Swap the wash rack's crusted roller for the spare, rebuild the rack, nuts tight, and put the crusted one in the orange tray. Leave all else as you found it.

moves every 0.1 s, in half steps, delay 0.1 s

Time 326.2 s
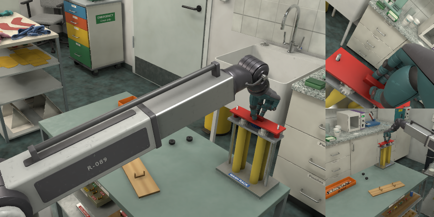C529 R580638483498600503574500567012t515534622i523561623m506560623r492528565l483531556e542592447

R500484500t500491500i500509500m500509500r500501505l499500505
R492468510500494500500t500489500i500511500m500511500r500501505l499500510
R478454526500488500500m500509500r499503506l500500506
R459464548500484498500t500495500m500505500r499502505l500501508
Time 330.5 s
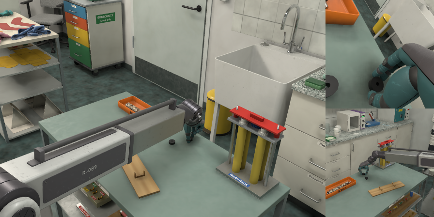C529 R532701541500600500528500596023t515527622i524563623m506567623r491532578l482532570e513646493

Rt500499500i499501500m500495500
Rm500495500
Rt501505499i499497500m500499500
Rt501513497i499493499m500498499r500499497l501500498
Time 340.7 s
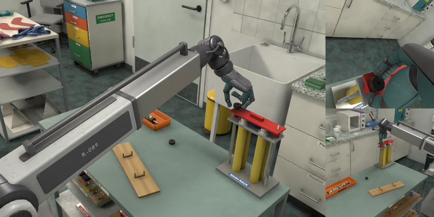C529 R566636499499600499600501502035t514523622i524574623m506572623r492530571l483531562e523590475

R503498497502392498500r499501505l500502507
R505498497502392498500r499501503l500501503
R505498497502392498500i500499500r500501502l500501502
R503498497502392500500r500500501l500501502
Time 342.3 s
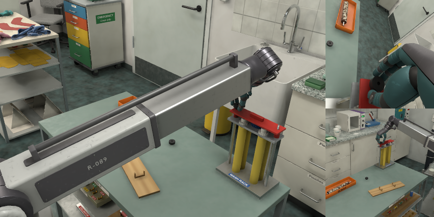C529 R566636499500600500485500599022t515528623i524565623m506565623r491531578l482532570e555590458

R502498500500584500500t500504499i500499500m500499500
R500498498502602500500t501512497i499499500m500498499r500500497l501500499
R500500498502608500500t503518495i499496499m500495497r500499496l501499496
R500500498502608498500t504518494i499494498m499492496r500499496l502499496
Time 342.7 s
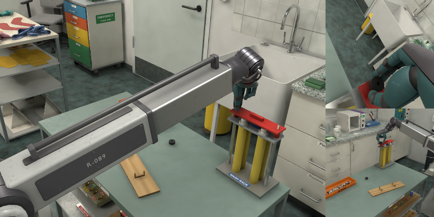C529 R566637498499600500556501583020t514530622i524564623m507565623r491531576l482532568e538590458

R502498500500608498500i499492498m499491496r500499496l502499496
R502498500500608498500t503516495r500499496l502500496
R502498500500608498500r500499496l501499496
R502498500500608498500r500499496l501499496
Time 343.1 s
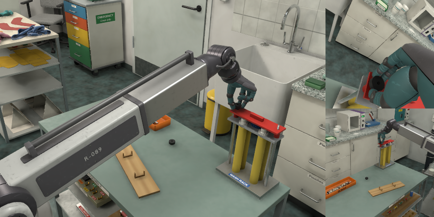C529 R566637498499600501596501528020t514530622i524564623m506565623r491530573l484531563e524591470

R502498500500608500500r500499496l500499496
R502498500498608500500m500491497r500499496
R502498498498608500500r500499496l500500498
R502498498498608502500r500500496l500501498
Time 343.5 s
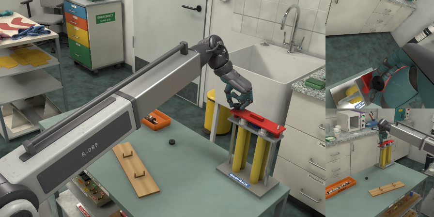C529 R566637498500600501587501451020t514530622i524564623m506565623r492528568l483530559e524590490

R502498498498602502500
R502498498498564500500t503516495r500500496
R502498498498524500500
hold
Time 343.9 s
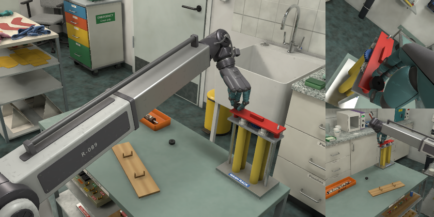C529 R566637498501600500554500416020t515530622i524564623m506565623r492528565l483531557e532590501

R502498498500500502500t503512497i499495499m499493498r500500497l501500500
hold
Rt502509497i499496499m500495498r500500498
Rt501503499i500498500m500498499r500501500l500500501
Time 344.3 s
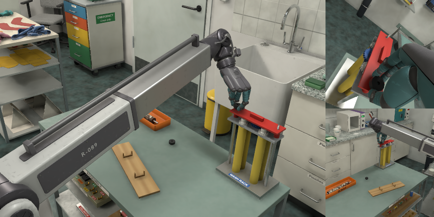C529 R566637498500600500554500416020t515529622i524564623m506565623r492528564l483531556e532590501

R500498500t500500499i501500500m501500500r500500501
R500498500500498500500i500501500m500501500
R500498500500490500500t500499500m500501500
R502498498500454500500i499501499m500501499
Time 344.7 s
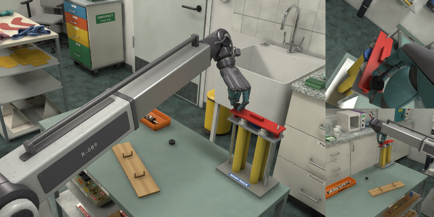C529 R566636499500600500556500417023t515528622i524566623m506567623r492528566l483531557e532590501

R500498498500416500500t500497500i500503499m500503499
R499498496500396498500t500495500i500505500m500505499r500500503l500500503
R501500496500392498500t500496500m500504500r499501506l500500505
R501500496500392498500l499501510
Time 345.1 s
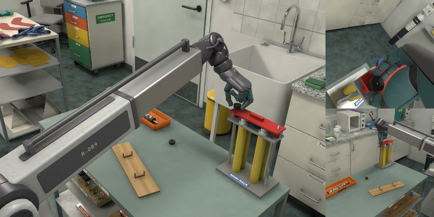C529 R566636499499600499598500483033t515524622i524571623m506572623r492529570l483531560e523590485

R501500496500394498500r500500505l500500506
R501500496502394498500r500501503
R503500497502392500500r500501503l500501502
R505498497502392500500r500501503l500501502
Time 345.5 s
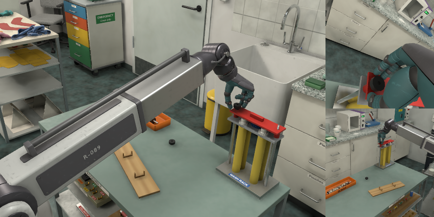C529 R566637499500600499582501558033t515523622i524571623m506572623r492530575l482531566e526590466

R505498497502392500500r500501503l500501502
R505500495502392500500r500501503l500501505
R505500495502392500500
R503500497502392500500
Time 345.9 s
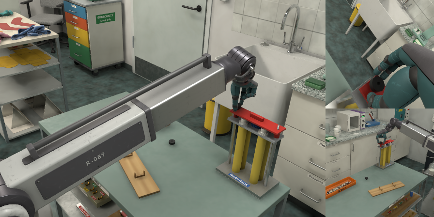C529 R566636498501600499526501597033t515523622i524571623m506572623r492531578l482532570e542590457

R502500498502400502500l500500501
R504500499502436502500
R505500497502476502500
hold
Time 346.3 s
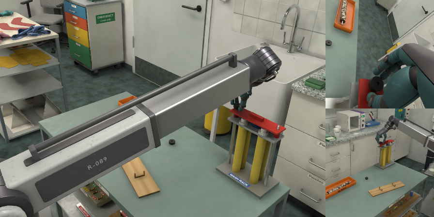C529 R567636498501600501478500598033t515523622i524571623m506572623r492531579l482532570e555590459

hold
Rt500502500i500499500m500499500
R500500500500502502500t500506500i500495500m500495500
Rt500509500i500492500m500492500
R500500500500508500500t500510500i500492500m500490500
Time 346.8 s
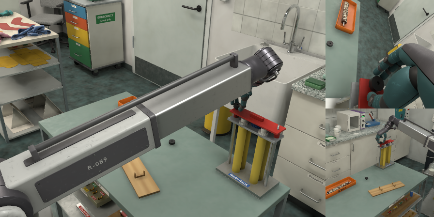C529 R566636499500600500479500598025t515528622i524567623m506568623r492531579l482532570e556590459

R502500498500546500500t501504499i499499500m500499500r500500498
R502500498500584500500t501509496i499498499m500499498r500499496l501499497
R500500498500602500500t503515494i499495498m499497497l501499496
R500500500502606500500t503514495i499494498r500499496l502499496
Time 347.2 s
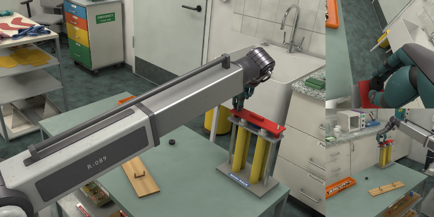C529 R567637498499600499520501598021t514530622i524566623m506566622r492531577l482532569e543590457

R500498500502608498500t503514495i499491498m500493498r500499496l502500496
R500498502500608498500t504514496m500494499r500499496l501500496
R500498502500608498500r500499496l501499496
R502498502500608498500r500499496l501499496
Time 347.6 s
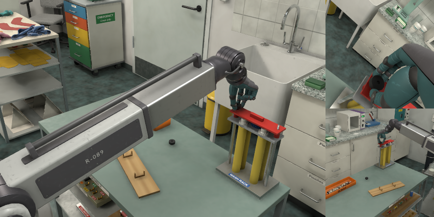C529 R566637498499600500589501546019t513530621i524565623m506564622r492529572l483531563e526591466

R502498502500608498500r500499496l501500496
R502498500500608500500
R502498500500608500500r500499496l500500498
R504500501498608500500
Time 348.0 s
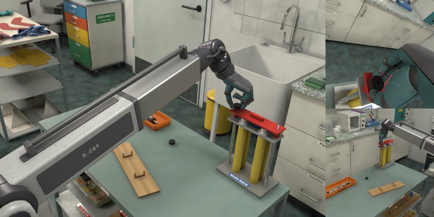C529 R566637498499600502598501478019t514530622i524565623m506564622r492528569l484531559e523590484

R504500501498608502500r500500496l500500499
R504498501498600502500
R504498501498564500500
R502498498498524500500
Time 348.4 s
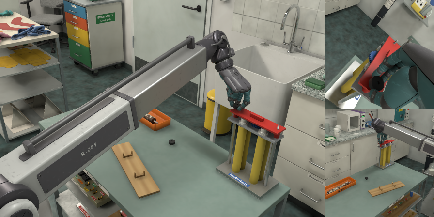C529 R566637498500600501558500419019t513530622i524565623m506564622r492528566l484531557e531590500

hold
hold
hold
hold
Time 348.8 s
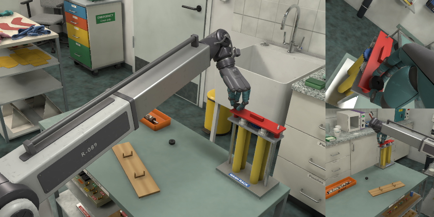C529 R566637498500600500554500416021t513529622i524566623m506565623r492528566l484531557e532590501

Rt502508498i499496499m500497499
Rt500501500i500501500m500501500r500500501
R502498500t500499500r500500501
R502498500500492500500i500501500m500501500r500500499
R502498498500454500500t501499500m500501500r500500499
R500498498500416500500i500501500m500501500
R498498498500398500500t500495500i500504500m500505500r500500501
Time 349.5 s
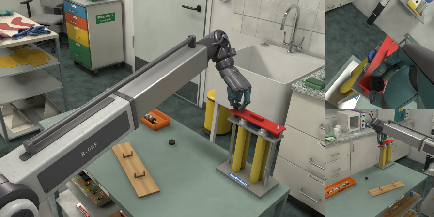C529 R566636499500600500578500437024t514528622i524567623m506567623r492528566l484531557e527590494

R500500498500392500500t500495500i500505500m500506500r500500503l500499504
R501500496500392498500t501496500i500503500r499502506l499500508
R501500494502392498500m500501500r499502506
R501500496502392498500t501500500r499502505
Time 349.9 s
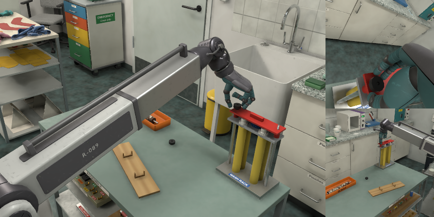C529 R566636498499600499599501512033t515523622i524571623m506572623r492530572l483530563e522590475

R503500497502392498500r500502504l500502507
R503500497502394498500i500501500r500501503
R503498497502394500500r500501503
R505500497500392500500
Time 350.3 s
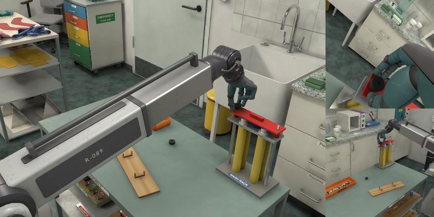C529 R566636498500600499553501584033t515523622i524572623m506571623r491531578l482532569e533590460

R505500497502392500500l500501502
R503500497502392502500
R503500497502398502500
R504500499502436502500
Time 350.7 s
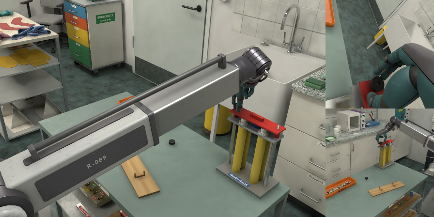C529 R566636498501600500488500599033t515523622i524572623m506571623r491532578l482532570e552590458

R502500498502476502500
R500500498
hold
Rt500502500i500499500m501499500
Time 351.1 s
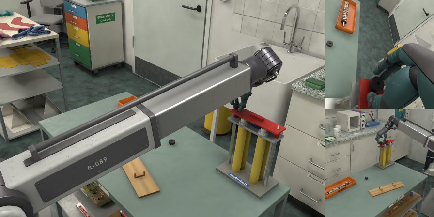C529 R566636498500600501478499598033t515524622i524572623m506571623r491532578l482532570e556590458

Rt500506500i500495500m501495500
R500500500t500509500i500492500m500492500
R500500500500502500500t500505500i500490499m500493500
R500500498500510500500t500499500i500495500m500495500
R502500498500546502500t500502499m500499500
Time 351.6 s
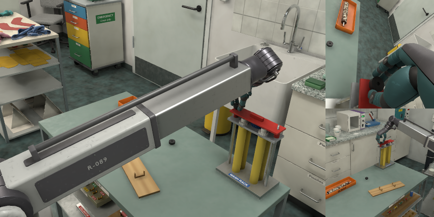C529 R566636499500600501481499598022t515528623i524564623m507565623r491532578l482532570e555590458

R502500498500584502500t501508498i499499500m500496499r500499498l500500499
R501500496500604500500t502515496i499496499m499494497r500499496l501499496
R501500496500606498500t503518494i498494498m499491496
R500500498502608498500t503516495i499493498r500499496l502499496
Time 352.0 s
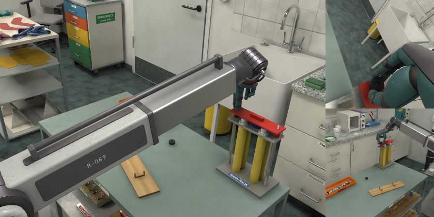C529 R566637498499600500539501592020t514530622i524564623m506566623r491531576l482532568e537590458

R502500500502608498500i498491498m500490496r500499496l502500496
R502498500500606498500t502515495r500499496l501500496
R502498498500608500500r500499496l501499496
R502498498500608500500r500499496l500499496
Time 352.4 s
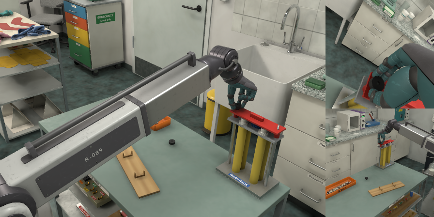C529 R566637498499600501593501537019t515530622i524564623m506565623r492530572l483531563e524591470

R502500498498608500500r500499496l500500496
R502500498498608500500r500499496
R502500498498610500500r500499496l500500498
R502500498500610500500r500500496
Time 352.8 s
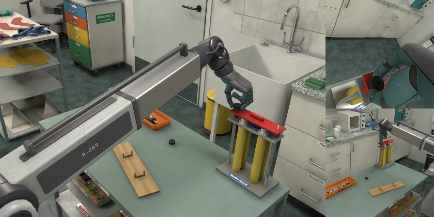C529 R566637498500600501592501460019t515530622i524564623m506565623r492529568l483531558e524590490

R502500498500602502500
R502498498498564502500
Rt501516495i499492498r500500497
hold
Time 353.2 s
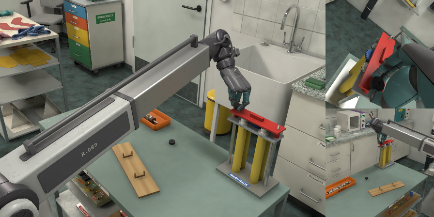C529 R567637498500600501555500416019t515530622i524564623m506565623r492529565l483531557e532590501

hold
R500498498t501508498i499496500m500495499r500500499
Rt500501500i499500500m500501500r500500501
Rt500499500i500501500
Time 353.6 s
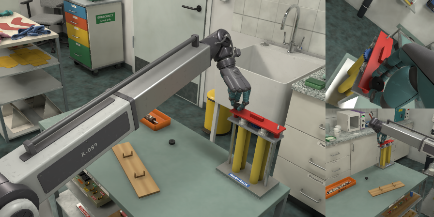C529 R567637498500600500554500416021t515529622i524564623m506566623r492528565l483531557e532590501

R500498500500492500500
R500498498500454500500t500499500i500501500m500501500
R498498498500416500500i500501500
R498498498500398500500t500495500i500505500m500505500
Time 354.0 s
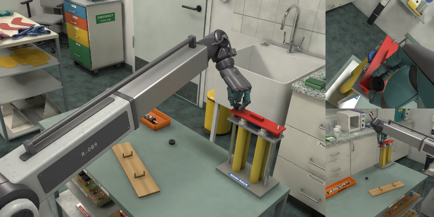C529 R566636499499600500578501437024t515527623i524566623m506567623r492528566l483530557e527590494

R501500496500392498500t500495499i500506499r500500503l500499504
R501500496500392498500r499502506l500501508
R501500496500392498500t500499500m500501500r499502508l500501506
R500500498502392498500i500501500l500502509
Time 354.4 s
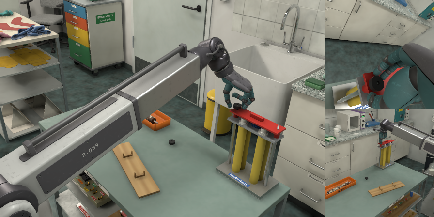C529 R566637499499600499599501512034t514523622i524572622m506572623r492530572l482531563e522590475

R503500497502392498500r500500505
R505498495502392498500r500501503l500501506
R505498495502392500500r500501502l500501502
R505500497502392500500r500501501l500501502
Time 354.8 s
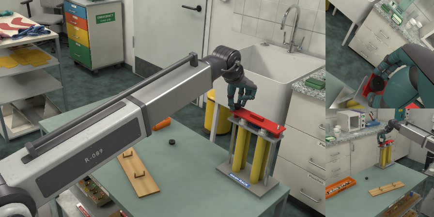C529 R566637498500600499561501579033t514523622i524572623m506572623r491531578l482532569e533590460

R505500497502392500500
R505500497502392502500
R503500497502400502500
R502500498502436502500
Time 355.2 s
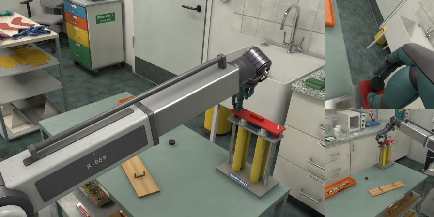C529 R566637498501600500488500599033t514523622i524572623m506572623r492532578l482532570e552590458

R502500498502476502500
R502498498
hold
Rt501503500i500499500m500497500
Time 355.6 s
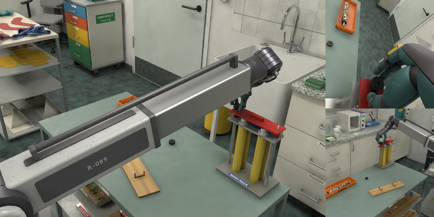C529 R566636498500600501478499598033t514523622i524572623m506572623r492532578l482532570e556590458

Rt501506500i500495500m500494500
R502502498500502500500t500509500i500492500m500491500
Rt500505500i500490500m500494500
R500500500500508500500t500500499i500495500m500494500
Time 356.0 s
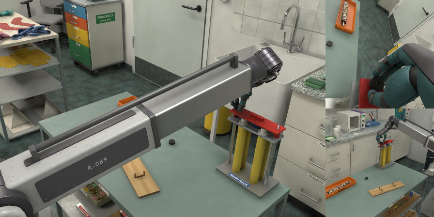C529 R566637498500600501479499598022t515528623i524565623m506565624r492532578l482532570e555590458

R502500500500544500500t500504499i499499500m500497499
R502500498500584502500t501511496i499497499m500495497r500499497l501500499
R501500496500604500500t502518495i499495499m500494497r500499496l501499496
R500500498502608500500t503518494i499493498m499492496
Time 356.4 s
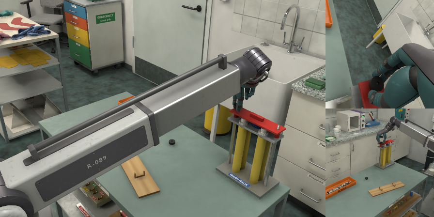C529 R566637498499600499530501596021t514529622i524565623m507565623r492531577l482532568e542590457

R500498500502608498500m499491497r500499496l502499496
R500498500500608498500t503516495r500499496l502500496
R500498500500608498500r500499496l501500496
R502498500500608498500r500499496l501499496
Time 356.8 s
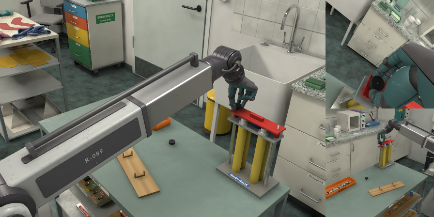C529 R566637498499600500593501537020t514530622i524565623m506565623r492530572l484531562e526591466

R502498500500608500500r500499496l500499496
R502498500500608500500r500499496
R502500498498608500500r500499496l500500498
R502500498498610500500t503516495r500499496l500501498
